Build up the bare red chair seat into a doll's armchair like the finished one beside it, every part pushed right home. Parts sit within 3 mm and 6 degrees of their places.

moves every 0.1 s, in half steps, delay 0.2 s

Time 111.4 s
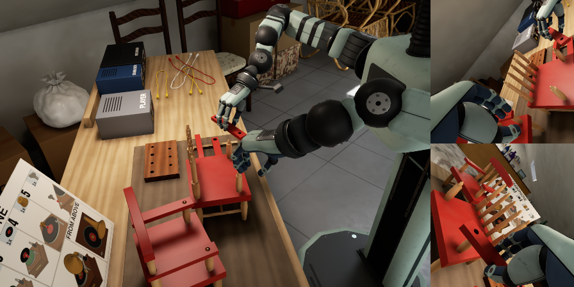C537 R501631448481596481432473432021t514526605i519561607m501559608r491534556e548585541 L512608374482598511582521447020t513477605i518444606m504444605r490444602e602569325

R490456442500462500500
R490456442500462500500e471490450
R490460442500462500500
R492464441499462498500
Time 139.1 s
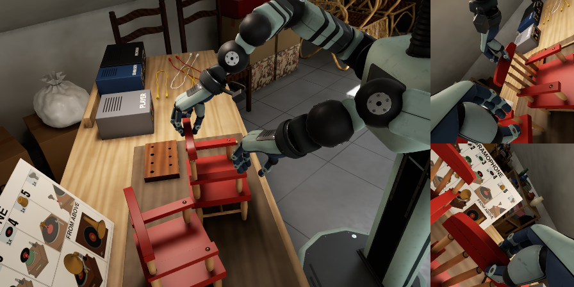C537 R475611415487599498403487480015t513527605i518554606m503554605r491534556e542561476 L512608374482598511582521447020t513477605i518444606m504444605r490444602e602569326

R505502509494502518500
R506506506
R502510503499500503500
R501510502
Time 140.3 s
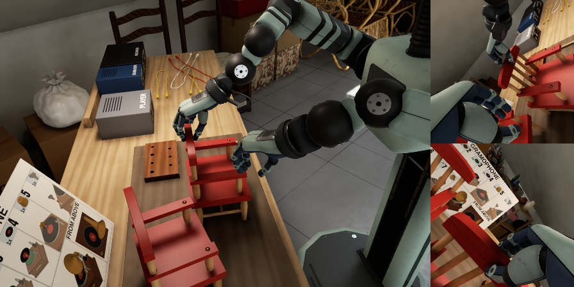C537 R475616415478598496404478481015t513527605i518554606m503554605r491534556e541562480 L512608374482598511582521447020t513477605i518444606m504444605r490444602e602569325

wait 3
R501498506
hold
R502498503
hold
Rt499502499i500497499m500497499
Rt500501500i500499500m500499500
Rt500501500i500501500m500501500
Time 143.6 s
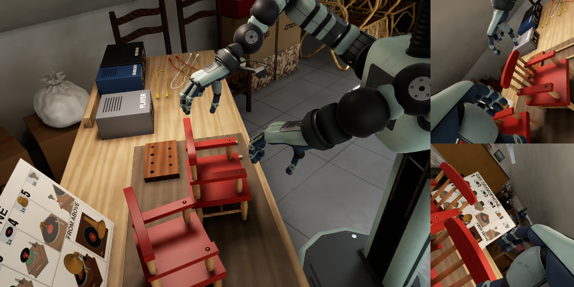C537 R484602425472595483418467453061t512503605i520576605m505576606r491534556e544558509 L522601370482598512582521447050t513492605i518429606m503429605r489429602e611570323

R547474553500496500500
R538480542
R523488526 L501500502
hold
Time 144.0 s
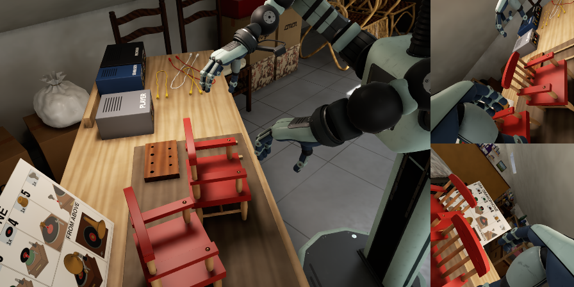C537 R496595437471594480421465449064t512501604i520577605m505577605r491534556e551556524 L524599369482598512582521447051t513492605i518429606m503428605r489428602e612570322

hold
hold
hold
hold
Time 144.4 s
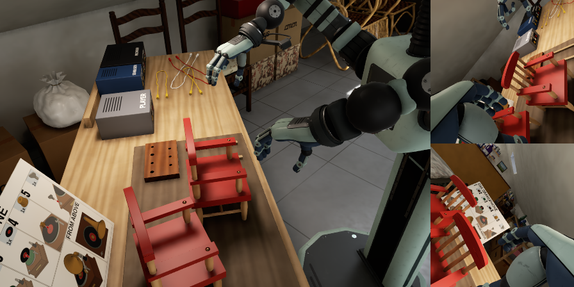C537 R498594440471594481421465449064t512501604i520577605m505577605r491534556e553556528 L524599369482598512582521447051t513493605i518429606m503428605r489428602e612570323

hold
hold
hold
hold
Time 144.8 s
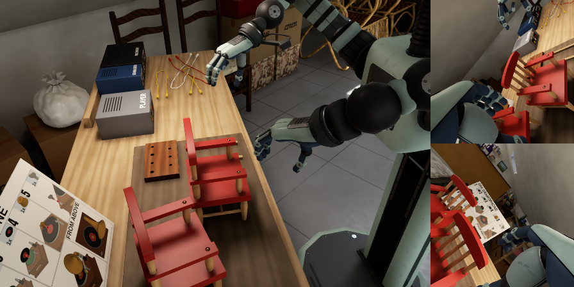C537 R498594440472594481421466449064t512501604i520577605m505577605r491534556e553556527 L524599369482598512582521447051t513493605i518429606m503428605r489428602e612570322

hold
hold
hold
hold
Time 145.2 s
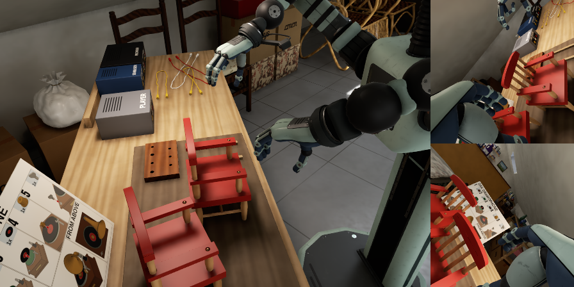C537 R498594440472594481421466449064t512501604i520577605m505577605r491534556e553556527 L524599369482598512582521447051t513493605i518429606m503428605r489428602e612570322

done
